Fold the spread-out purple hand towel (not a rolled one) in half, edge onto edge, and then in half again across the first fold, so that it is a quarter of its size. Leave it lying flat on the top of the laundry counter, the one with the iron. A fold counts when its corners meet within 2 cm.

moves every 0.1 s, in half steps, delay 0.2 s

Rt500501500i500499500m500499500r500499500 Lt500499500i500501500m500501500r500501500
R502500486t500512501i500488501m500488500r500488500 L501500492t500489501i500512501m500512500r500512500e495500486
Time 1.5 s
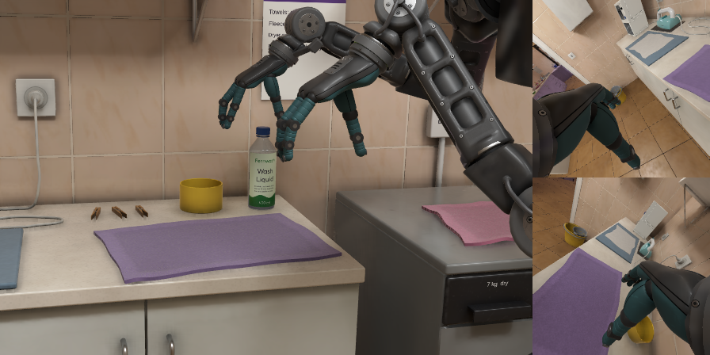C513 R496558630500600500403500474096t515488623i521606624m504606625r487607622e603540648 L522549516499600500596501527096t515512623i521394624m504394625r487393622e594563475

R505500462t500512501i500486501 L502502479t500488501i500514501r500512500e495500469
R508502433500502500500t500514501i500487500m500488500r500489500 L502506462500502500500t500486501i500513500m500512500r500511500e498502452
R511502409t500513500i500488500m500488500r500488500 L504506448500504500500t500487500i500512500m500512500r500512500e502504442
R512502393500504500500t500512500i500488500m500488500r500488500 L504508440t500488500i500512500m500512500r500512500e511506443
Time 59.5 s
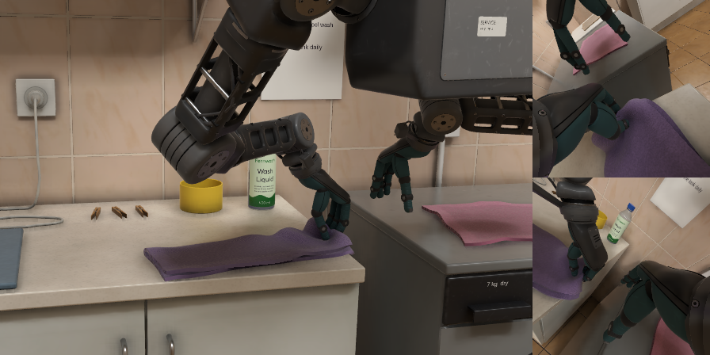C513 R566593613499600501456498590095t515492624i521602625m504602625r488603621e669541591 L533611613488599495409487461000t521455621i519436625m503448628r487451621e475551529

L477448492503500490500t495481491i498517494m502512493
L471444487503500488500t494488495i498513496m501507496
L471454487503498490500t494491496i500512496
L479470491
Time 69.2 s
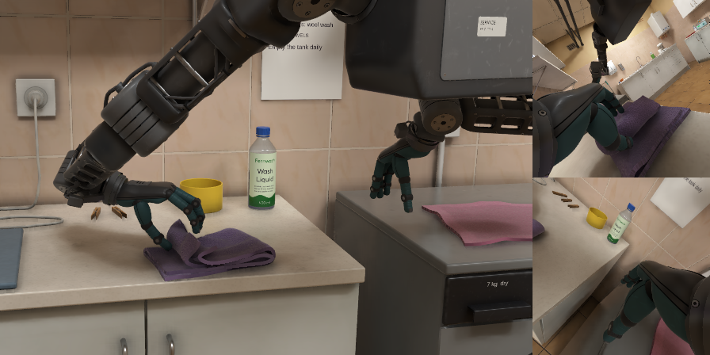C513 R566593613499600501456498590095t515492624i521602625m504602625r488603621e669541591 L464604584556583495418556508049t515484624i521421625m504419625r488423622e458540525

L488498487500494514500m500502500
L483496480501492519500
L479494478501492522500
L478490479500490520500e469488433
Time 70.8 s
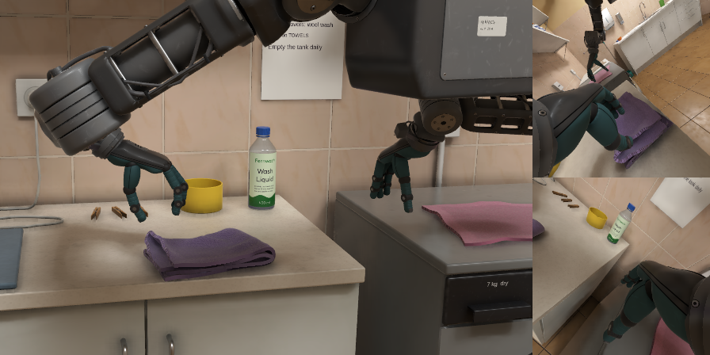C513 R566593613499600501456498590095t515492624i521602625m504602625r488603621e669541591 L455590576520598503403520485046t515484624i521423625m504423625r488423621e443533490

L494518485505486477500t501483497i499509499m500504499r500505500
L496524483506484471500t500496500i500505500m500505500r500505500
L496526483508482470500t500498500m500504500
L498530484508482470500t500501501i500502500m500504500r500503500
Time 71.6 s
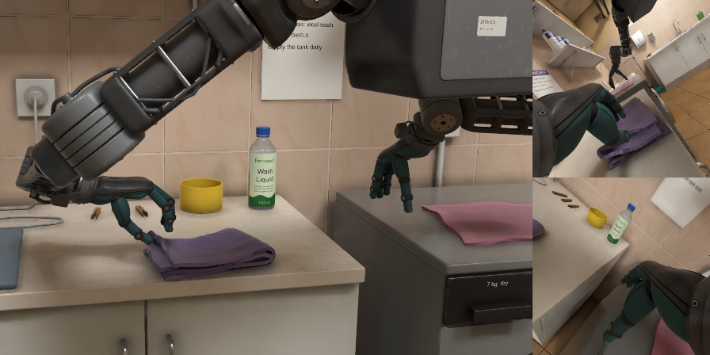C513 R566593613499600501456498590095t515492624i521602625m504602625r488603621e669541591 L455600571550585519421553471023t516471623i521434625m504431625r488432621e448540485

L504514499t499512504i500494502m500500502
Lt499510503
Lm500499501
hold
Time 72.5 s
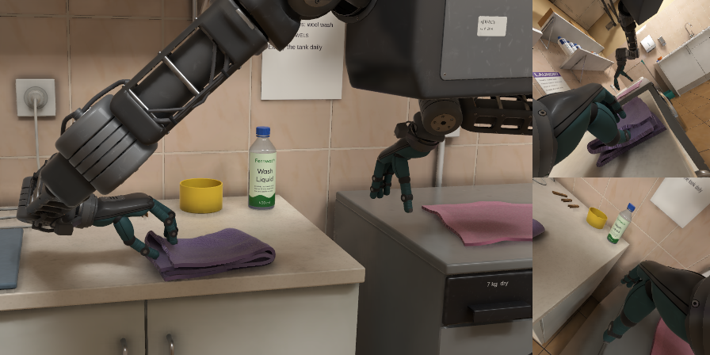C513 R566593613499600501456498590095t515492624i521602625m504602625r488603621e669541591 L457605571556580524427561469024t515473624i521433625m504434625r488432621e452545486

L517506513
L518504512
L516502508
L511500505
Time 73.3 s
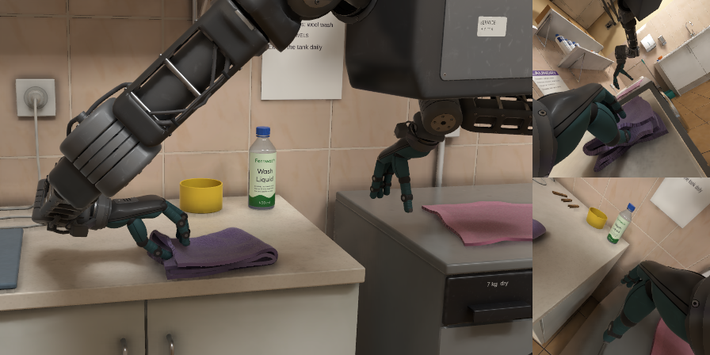C513 R566593613499600501456498590095t515492624i521602625m504602625r488603621e669541591 L462606574556580524427561469025t515473624i521433625m504434625r488432621e453546488

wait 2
L503500500
L507500503
L510498503
L512496503
L510496503t501500500
L507498503
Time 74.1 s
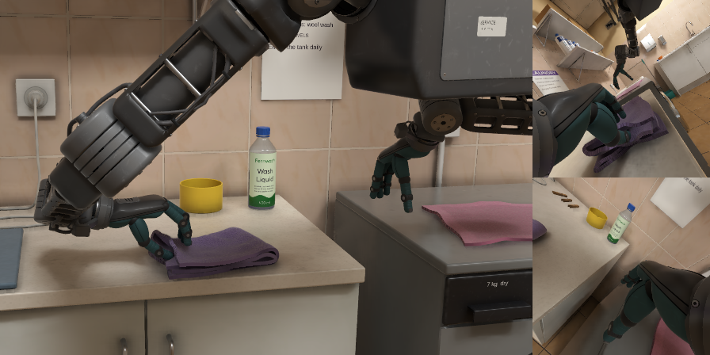C513 R566593613499600501456498590095t515492624i521602625m504602625r488603621e669541591 L463606575556580524427561469025t515474624i521433625m504434625r488432621e453546487

hold
L501500502
Lt500495500i500505500m500505500r500505500
hold
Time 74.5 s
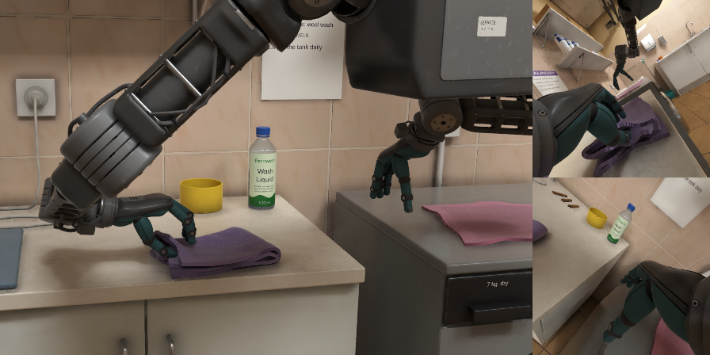C513 R566593613499600501456498590095t515492624i521602625m504602625r488603621e669541591 L465606575556580524427561469025t516474624i521433625m504434625r488432621e453546487

Lt499495500i500506500m500505500r500505500
Lt499496500i500506500m500505500r500505500
Lt500496500i500506500m500505500r500505500
Lt500495500i500506500m500505500r500505500
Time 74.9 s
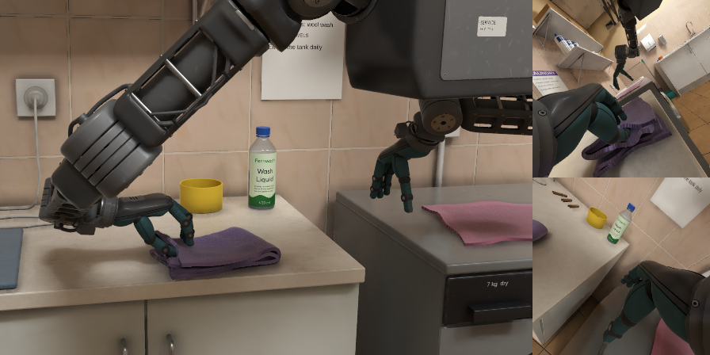C513 R566593613499600501456498590095t515492624i521602625m504602625r488603621e669541591 L465606575556580524427561469015t515469624i521439626m504439625r488438622e453546487

Lt500495500i500506500m500506500r500505500
Lt500495500i500506500m500506500r500505500
Lt500495500i500507499m500506500r500505500
Lt500494499i500507498m500506499r500505500
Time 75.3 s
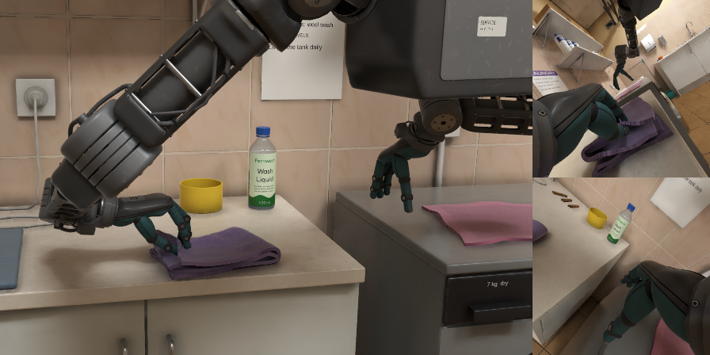C513 R566593613499600501456498590095t515492624i521602625m504602625r488603621e669541591 L465606575556580524427561469002t515463625i521446626m504447626r488445622e453546487

Lt500493499i500504499m500504499r500506500
Lt502480493i498513495m501506496
Lt504465484i497521490m501510494
Lt506455474i496528485m501514491
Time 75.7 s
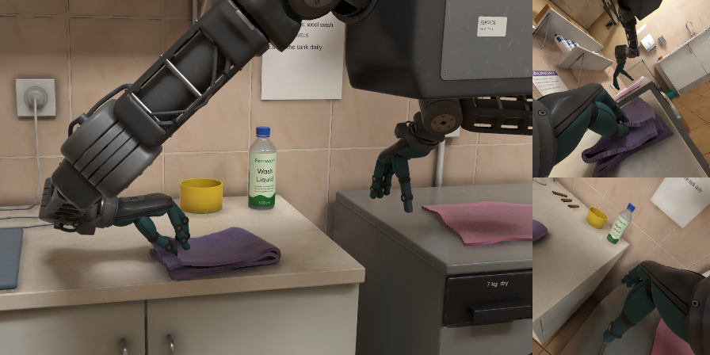C513 R566593613499600501456498590095t515492624i521602625m504602625r488603621e669541591 L465606575556580524427561469000t515464626i522448626m504449627r488451622e453546487

Lt506457475m501514492
hold
hold
Rt505503501i500503499
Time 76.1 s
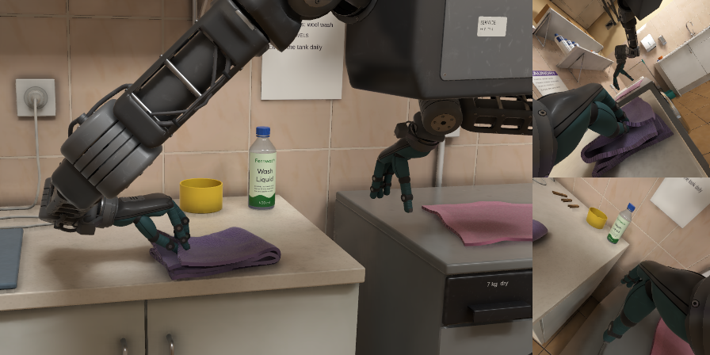C513 R566593613499600501456498590095t515492624i521602625m504602625r488603621e669541591 L465606575556580524427561469000t516461625i522448626m505449626r488453622e453546487

Rt531520501i501511496m500509499r500503500
Rt555550489i503527485m500520497r498515496
Rt552575469i505535476m500541484r497523491
Rt517584454i505531474m500536483r496532481
Rt485565461i503516485m500526482r496527481
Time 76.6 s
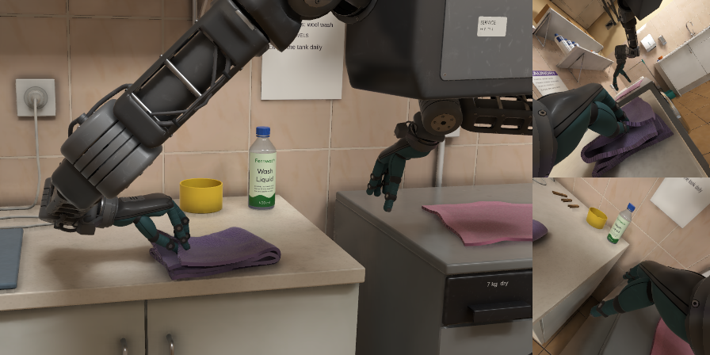C513 R566593613499600501456498590080t562524620i523620617m504618624r487613619e669541591 L465606575556580524427561469000t516461625i522448626m505449626r488453622e453546487

Ri501506493m500511490r498514489
Rt489509496i499499501m500504496
Rt496494506i494479517m500480514r500493506
Rt494480512i490448527m500432521r502454521
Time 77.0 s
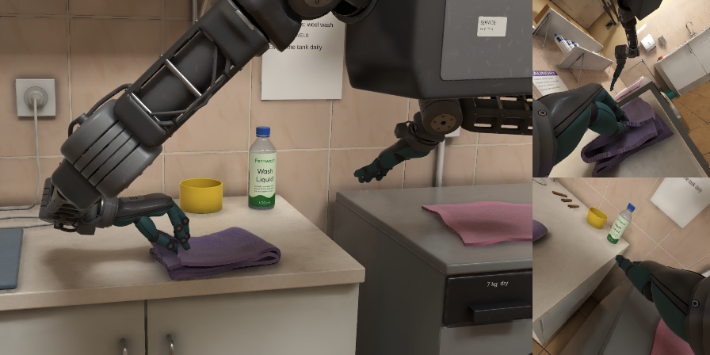C513 R566593613499600501456498590029t560602575i526640601m504652603r483642600e669541591 L465606575556580524427561469000t516461625i522448626m505449626r488453622e453546487

Rt484467511i493423520m501401489r505412502
Rt472458501i497432505m502420454r507413463
Rt471463493i500462497r506450446
Rt481476494i501487497
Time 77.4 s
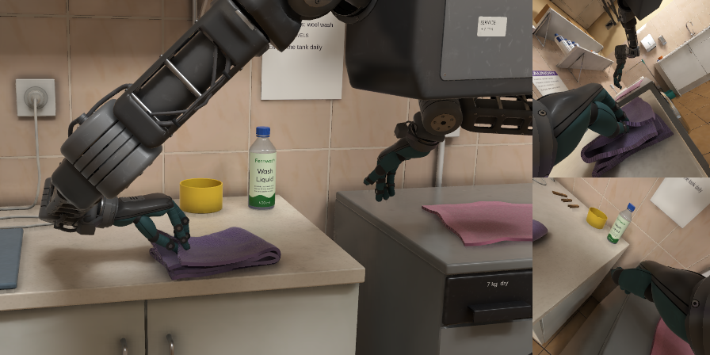C513 R566593613499600501456498590000t547577588i516574629m505562611r486569615e669541591 L465606575556580524427561469000t516461625i522448626m505449626r488453622e453546487

Rt490489496
Rt497497499i501496499m500500498r500500497
Rt498498498e500488514
Re498478531
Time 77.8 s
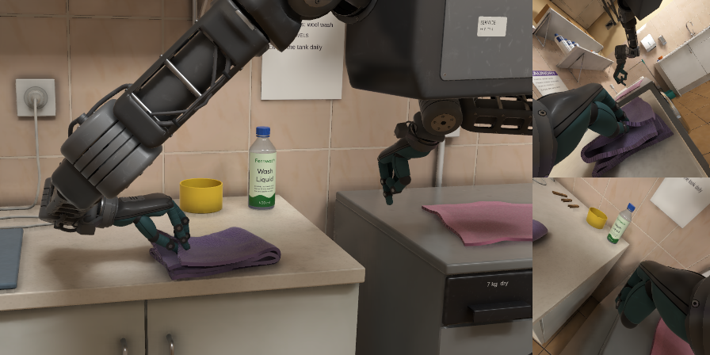C513 R566593613499600501456498590000t522546582i517550625m506543576r490540567e669541591 L465606575556580524427561469000t516461625i522448626m505449626r488453622e453546487

Re496472540
Re495472538
Re494472536
Re493472535
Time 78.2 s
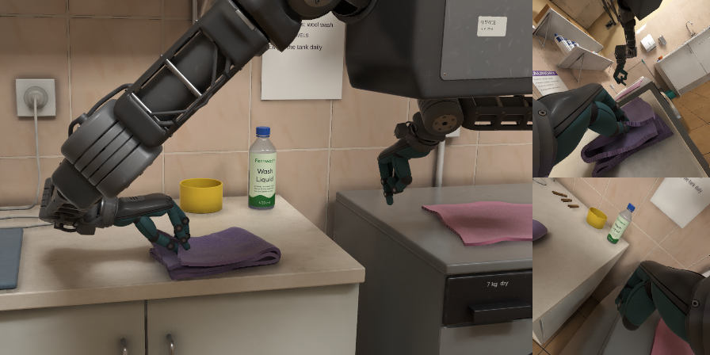C513 R566593613499600502456498590000t521544580i517548625m506544575r490540566e669537596 L465606575556580524427561469000t516461625i522448626m505449626r488453622e453546487

Re492474533
R500500500e492474530
R499502498500498500500e491476529
R489500491503496500500e485492520
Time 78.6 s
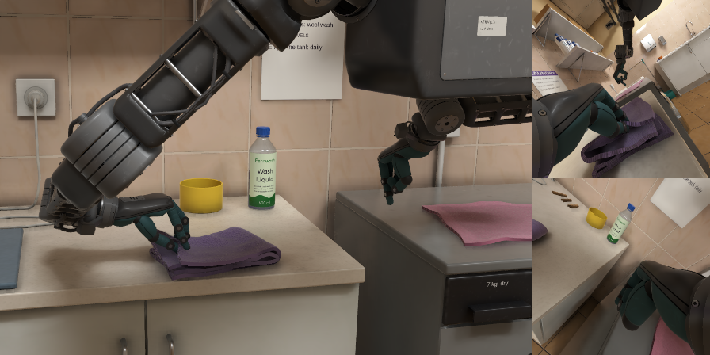C513 R566593613499600502456498590000t521544580i517548625m506544575r490540566e667531603 L465606575556580524427561469000t516461625i522448626m505449626r488453622e453546487

R472498478506496501500e473520510
R446498460510492503500
R425500443513488505500
R412500435516484506500
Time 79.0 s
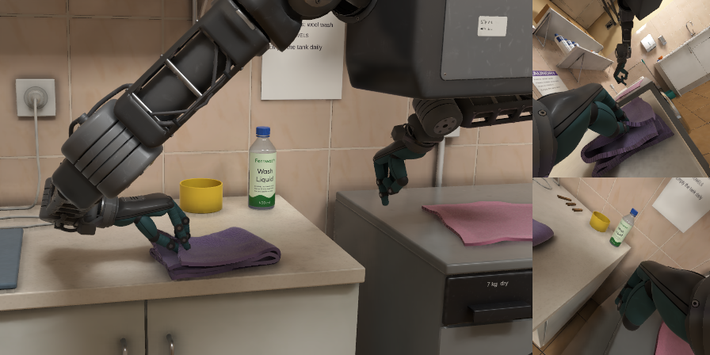C513 R562593610498600505454495589000t521544580i517548625m506544575r490540566e664530608 L465606575556580524427561469000t516461625i522448626m505449626r488453622e453546487

R409498435516484506500e412570487
R410500436516484506500e408562485
R409500438519484506500e407554480
R409500438519484506500e408546478
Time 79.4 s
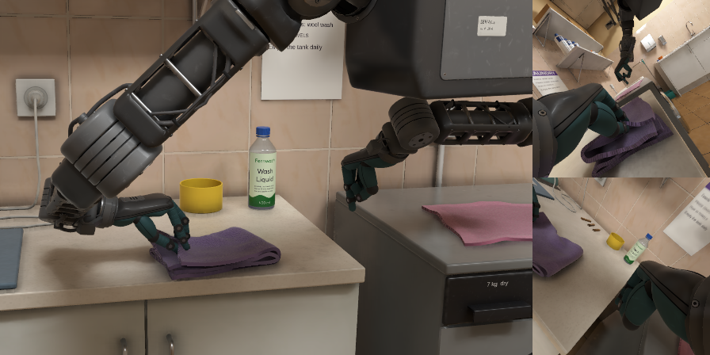C513 R543592596493599516445483582000t521544580i517548625m506544575r490540566e647545605 L465606575556580524427561469000t516461625i522448626m505449626r488453622e453546487

R408500440517482507500e409538476
R408500443517482507500e411530475
R406502444517484507500e409524472
R404506445517484507500e409518469
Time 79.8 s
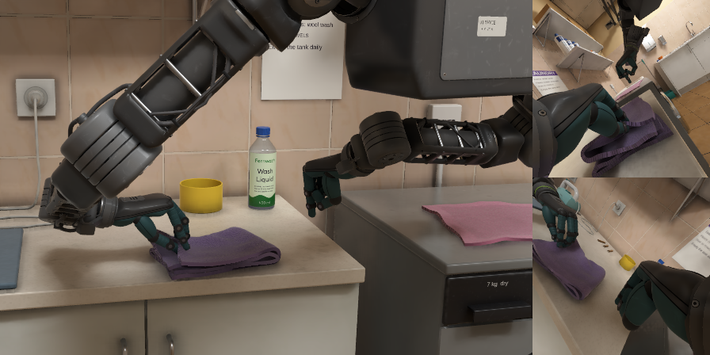C513 R523593583486595528436470571000t521544580i517548625m506544575r490540566e627556600 L465606575556580524427561469000t516461625i522448626m505449626r488453622e453546487

R404510445516484506500e412512467
R406512447516484506500e414506463
R404514448515486507500e416502462
R405518450517484507500e420498461
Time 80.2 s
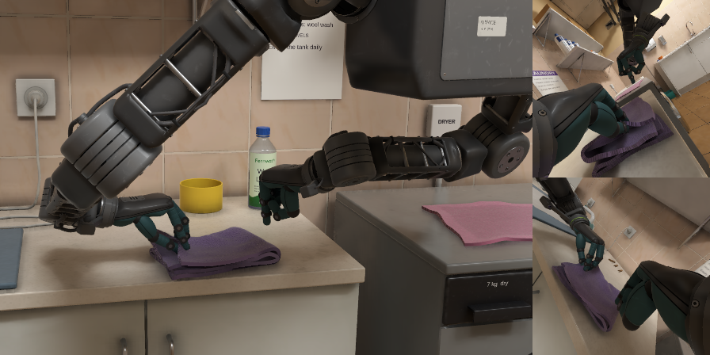C513 R502594572478590538430458558000t521544580i517548625m506544575r490540566e608560593 L465606575556580524427561469000t516461625i522448626m505449626r488453622e453546487

R405522453520482508500e427496456
R412524460517482507500e439496453
R426524469513484505500e449494460
R437524481511488505500e453490469
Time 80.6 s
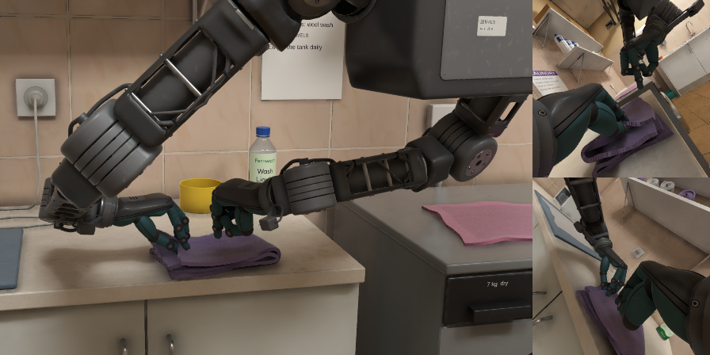C513 R479598560467582547426447541000t521544580i517548625m506544575r490540566e587559581 L465606575556580524427561469000t516461625i522448626m505449626r488453622e453546487

R443526492507494503500
R454524501504496502500
R471520508501496502500e475486496
R488514514e484488509
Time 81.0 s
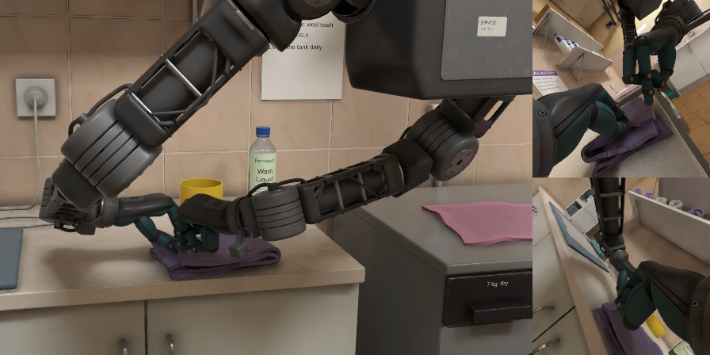C513 R468603558463578550425443534000t521544580i517548625m506544575r490540566e579558575 L465606575556580524427561469000t516461625i522448626m505449626r488453622e453546487

hold
R500502500500500500500
hold
hold
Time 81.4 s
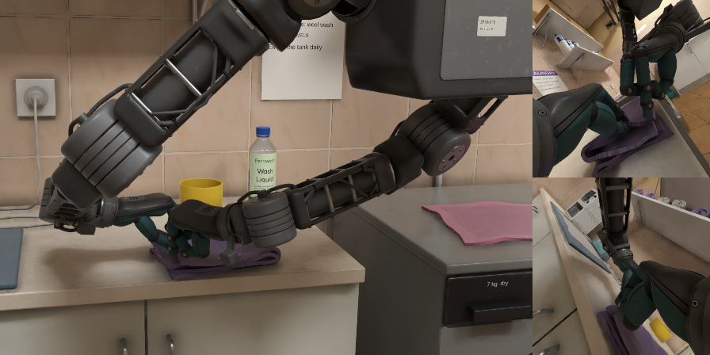C513 R465605559462578550425442533000t521544580i517548625m506544575r490540566e576556575 L465606575556580524427561469000t516461625i522448626m505449626r488453622e453546487

hold
R500504503
R499512506
R497516510e494496502
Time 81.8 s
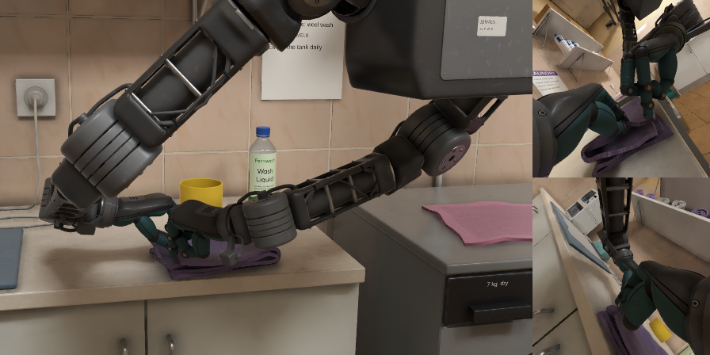C513 R465605559462578550425442533000t521544580i517548625m506544575r490540566e576556575 L465606575556580524427561469000t516461625i522448626m505449626r488453622e453546487

R497518510
R497518510e492494503
R497518507
R499512506
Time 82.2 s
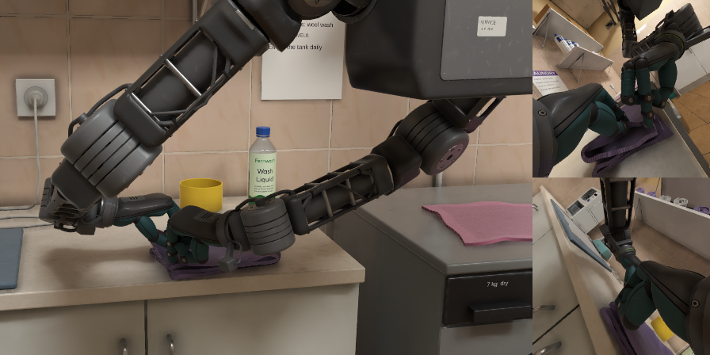C513 R464609561462578550425442533000t521544580i517548625m506544575r490540566e575555575 L465606575556580524427561469000t516461625i522448626m505449626r488453622e453546487

R500506503
R500504503e495494503
R500504503
R500502503501500502500
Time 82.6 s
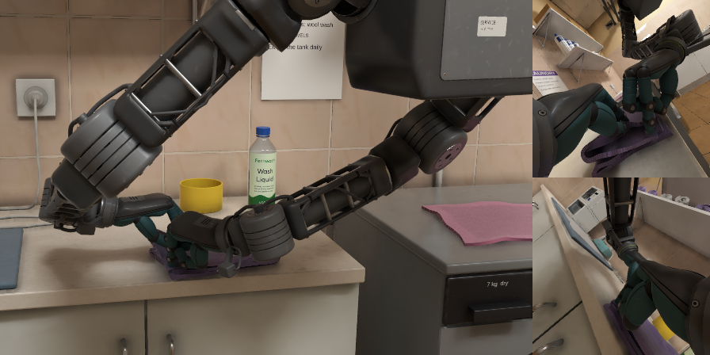C513 R464611562462578550425443533000t521544580i517548625m506544575r490540566e574555575 L465606575556580524427561469000t516461625i522448626m505449626r488453622e453546487

hold
hold
hold
Ri499499500
R500502500
